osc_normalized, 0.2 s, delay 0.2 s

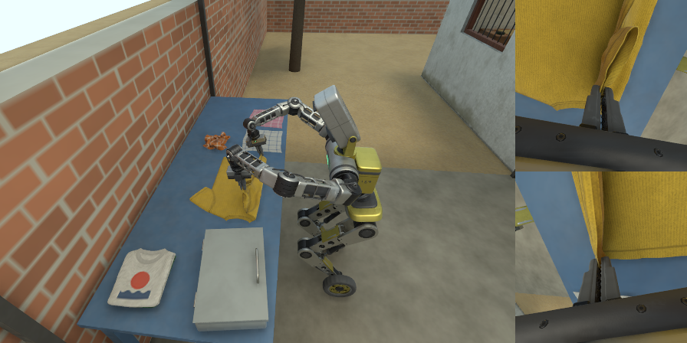R 464 -219 64, -31 1 -95, 95 0 -31, 3. L 517 137 119, -13 0 -99, -99 1 13, 4. Base. Camera 327 1060 1013, 10 -76 -65, -99 -11 -1

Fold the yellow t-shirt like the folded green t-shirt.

[0.032, 0.000, -0.044, 0.004, 0.048, 0.000, 1.00, 0.092, -0.001, -0.116, 0.013, 0.028, -0.001, 0.90, 0.000, 0.000, 0.000]
